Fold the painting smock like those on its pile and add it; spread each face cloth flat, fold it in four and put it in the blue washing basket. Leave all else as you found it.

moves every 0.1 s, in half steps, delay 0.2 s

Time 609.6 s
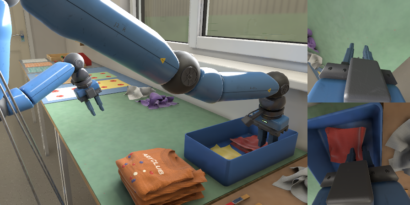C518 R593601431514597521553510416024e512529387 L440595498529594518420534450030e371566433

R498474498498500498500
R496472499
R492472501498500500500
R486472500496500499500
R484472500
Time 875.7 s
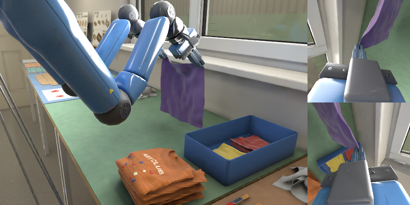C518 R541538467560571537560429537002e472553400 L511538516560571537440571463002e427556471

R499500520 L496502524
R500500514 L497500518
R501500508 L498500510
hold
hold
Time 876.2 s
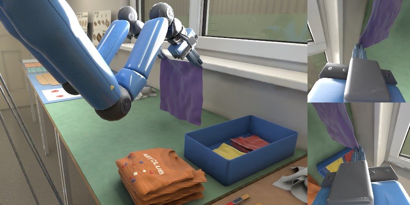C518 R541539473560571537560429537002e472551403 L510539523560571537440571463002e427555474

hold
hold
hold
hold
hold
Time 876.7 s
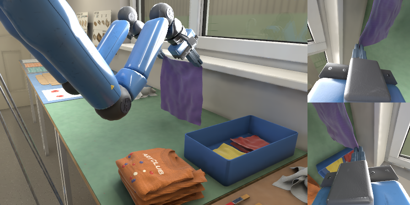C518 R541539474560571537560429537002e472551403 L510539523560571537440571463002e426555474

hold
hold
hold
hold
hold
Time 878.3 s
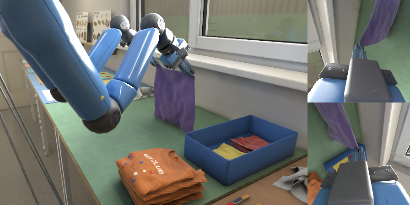C518 R533547468560571537560430537002e465558396 L502547518560571537440571463002e417561469

R471522481 L471522481
R470528483 L469528481
R471532481 L469534481
R469536481 L469536481
R469538481 L469538481
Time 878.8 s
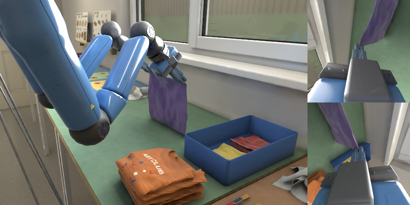C518 R525553463560571537560430537002e458562388 L494553513560571537440571463002e407565463

R469540479 L469540479
R467542479 L469542479
R467540481 L467540479
R467540481 L467540481
R467542479 L467542481
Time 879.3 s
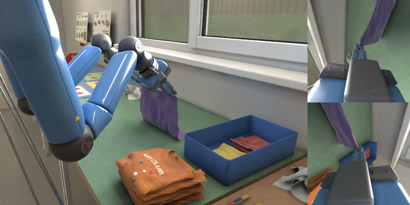C518 R516564458560571537561430537002e450567377 L485564508560571537440571463002e392569455

R467542479 L467544479500498502500
R467542479500500502500 L467542479498498502500
R467544479 L465542478498500502500
R467544479497500504500 L465544478497500504500
R465542478497500504500 L465544478
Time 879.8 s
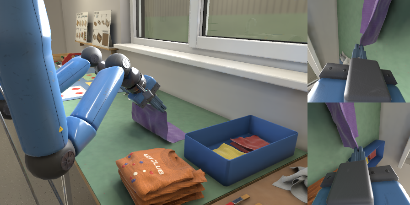C518 R507576452559571537561430537002e443569364 L476576502559571537439570462002e377569447

R465540478497500504500 L465542478500500502500
R465538478 L465538478497500504500
R465536478500500502500 L465534478
R463536478499500504500 L463534478500500502500
R461534476497500504500 L461534476499500504500
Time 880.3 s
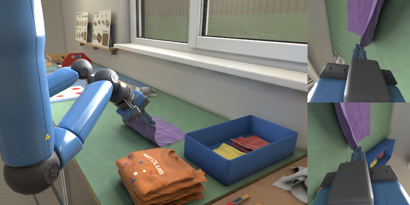C518 R497587446557574535563432539002e439569353 L466588496557574536438567461002e364566440

R459530476 L460532474497500504500
R459528476497500504500 L459530476
R461524476 L461522478498500502500
R465516478 L465516478
R469510481500500502500 L469510479500500502500
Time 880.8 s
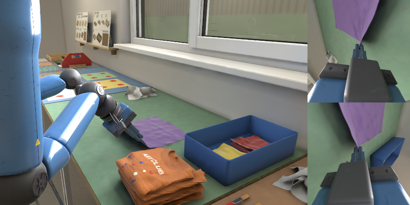C518 R486597440556576534565435540002e438567343 L455597489555576535436565460002e351561435

R472506482 L471506481500500502500
R474502484500498502500 L474502484498500502500
R474502484498498502500 L476502486
R481502489498500502500 L481502489500500502500
R489500492 L487500492
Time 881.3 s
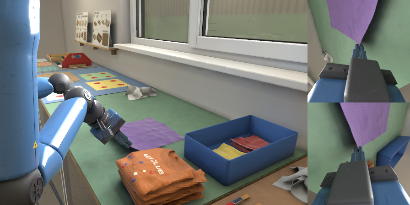C518 R477599434554577534566436540002e439566335 L447599484554577534435564459002e342556432

R494500497
hold
R500500500 L500500500
hold
hold
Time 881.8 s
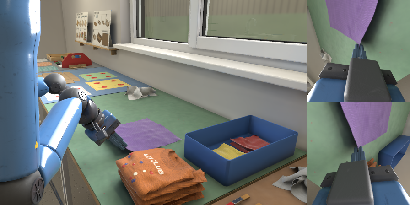C518 R474600432553578533566437541002e440565334 L444600482553578533434563459002e338554432

R500500500500500500510 L500500500500502500510
R498502498500500500513 L500502500500502500513
R498502498500502502500 L498502498500500502500
R498502498500502502513 L496502497500500502520
R498500500500500502500
R496500497 L496500497498500502500
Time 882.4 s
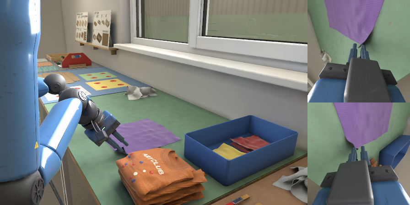C518 R474600432553578533567438541021e440565334 L443600482553578533433562459021e339554431

R493500495497500504500 L493500495497500504500
R489500492495500505500 L489500494497500506500
R487498492495500507500 L485498492495500507500
R483498491495500507500 L483498489495500509500
R481498491495500509500 L483498489495500509500
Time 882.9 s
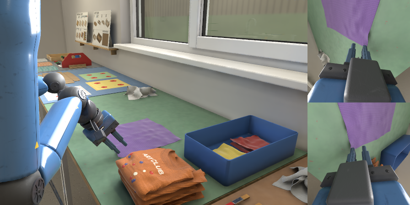C518 R472600431550581531569441542022e440565334 L441600481550581531431559458022e338554431

R483498489495500509500 L483498489495500509500
R487498490497500506500 L487500492
R491500495497500504500 L491500495497500504500
hold
R500498500500500502500
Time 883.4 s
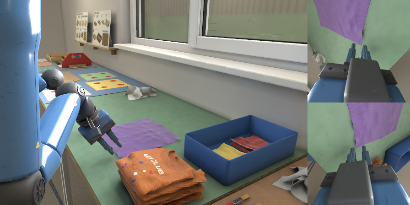C518 R468600428545585527573448545022e441565334 L437600478545585528427552455022e337553431

hold
R500500500
R500500500500500500503 L502500500500500502503
R506500503500500502500 L506498501
R511500508497500506504 L512498504497500506504
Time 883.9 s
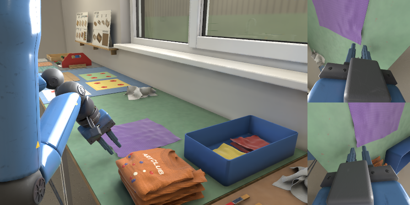C518 R468600428544586527573449545022e440565334 L437600478544586527427551455022e337553431

R520500513495500509500 L521500511495500509500
R528498516492500511504 L530500517492500513506
R535498522490500515500 L537498520489500517500
R539500524487500518500 L541498521489500519500
R541500524487500518500 L543498521489500519500
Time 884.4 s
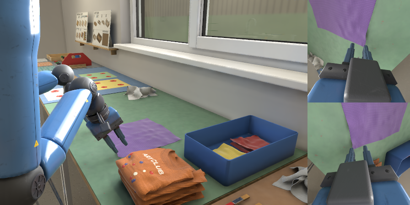C518 R473599431537590523577457547028e438567340 L442600480536590523423543453028e347559434

R542498527489500519504 L545498521487500518504
R541498524489500517500 L543498521487500518500
R539500522489500517500 L541500521489500517500
R537502524490500515500 L539502520491500517500
R537506524492500515500 L539506520492500515500
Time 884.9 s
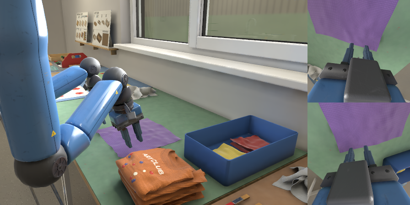C518 R484600438520597512583476551032e441569360 L454599486520597512417523449032e372568445

R537512522492500515500 L539512520492500515500
R537514522492500513500 L540516518492500513500
R529516519492500511500 L532516515492500511500
R521518511495500509500 L523516512495500509500
R511518506497500508500 L511516506495500507500
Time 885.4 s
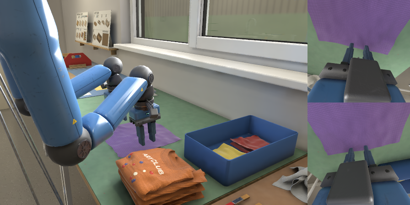C518 R494602444506600504585493553032e451567375 L465602492506600504415507448032e392569455

R506516503497500506500 L504516501497500506500
R502512500 L502514500497500504500
R500508502498500502500 L502510500
R500506500
R500502500
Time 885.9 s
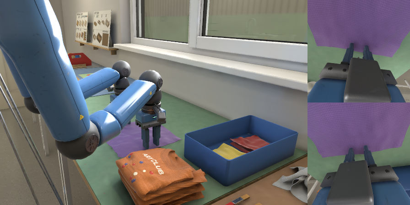C518 R497607446500600500585499553032e454566380 L468607493500600500415500448032e399568458

hold
hold
L500502500
R500502500 L500502500500500502500
L498502500
R500502500 L500502500
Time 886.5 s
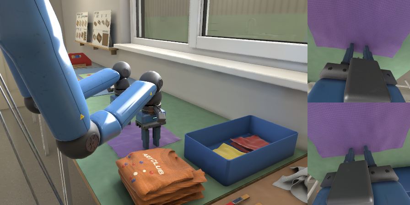C518 R497608446500600500585500553032e455565380 L468607493500600500415500448032e399568458

R500502500500500500493 L500502500500500500494
hold
R500504500 L500500500500500500493
L500502500500500500504
L500504500
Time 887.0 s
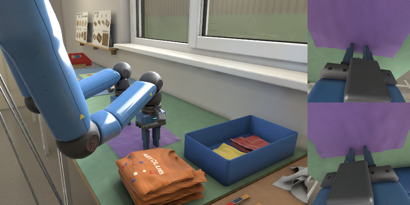C518 R497608446500600500585500553025e455565380 L468608493499600500415499448031e399568458

L500504500
R500504500500500500493 L500506500500500500493
hold
L500504500500500500493
hold
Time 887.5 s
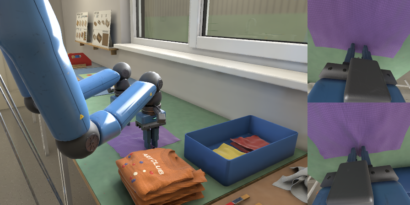C518 R497608446500600500585500553018e455565380 L468608493500600500415500448026e399568458

hold
L500506500
R500504500500500500494 L500506500498500500493
hold
hold
